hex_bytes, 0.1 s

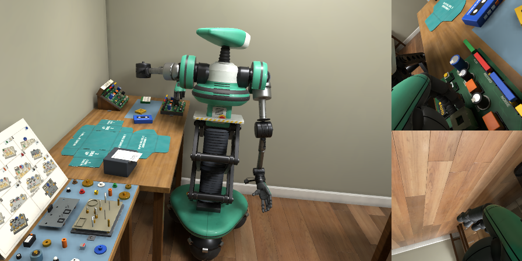R 453 1095 1478, -39 1 -92, 61 75 -25, 96, tips 15 -12 123, 21 106 124, 4 106 125, -13 107 122, -28 104 102. L -79 693 2024, 2 100 -2, 8 2 100, 26, tips 15 -25 124, 24 -66 125, 7 -65 126, -10 -43 56, -22 -42 51. Base. Camera 1546, 3 41 91, 100 -7 0

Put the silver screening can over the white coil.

800800800800800800000800800800800800800800800800800800800800800800800800800800800800B778008388017FE7D77FD7FD7DA800800800800800800800800800800
